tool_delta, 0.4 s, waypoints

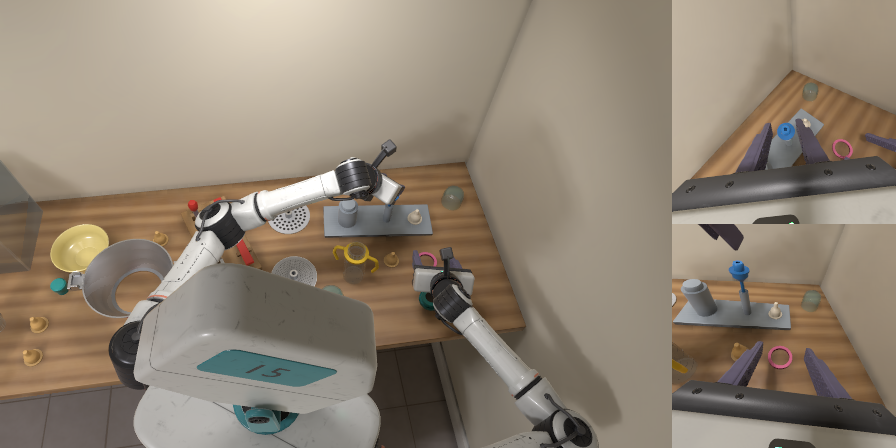R 281 1067 597, 6 64 77, 100 0 -8, 77. L 168 949 738, 42 74 52, 78 0 -63, 44. Base. Camera 1139, 3 84 54, 100 -3 0

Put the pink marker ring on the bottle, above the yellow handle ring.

R475495552503500498500 L500500500 B500500500
